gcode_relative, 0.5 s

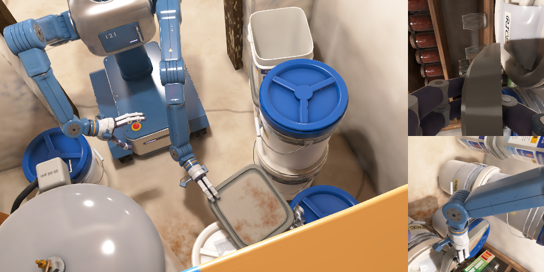R 518 -70 693, 9 79 -60, -26 60 76, 126, tips 0 -75 146, 12 74 147, -12 74 147. L 803 132 510, 95 26 -14, -17 10 -98, 11, tips 0 14 145, 12 -15 145, -12 -14 146. Camera 1345 49 2024, -47 8 -88, 33 94 -9

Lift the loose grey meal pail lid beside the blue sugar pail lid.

T2 G91 G1 X0.9 Y0.1 Z0.6 A0.1 B0.5 C0.4 S0.0
T2 M100 (thumb) 0.0 -12.6 -6.4
T2 M100 (index) 0.0 9.5 -3.8
T2 M100 (middle) 0.0 9.8 -4.6
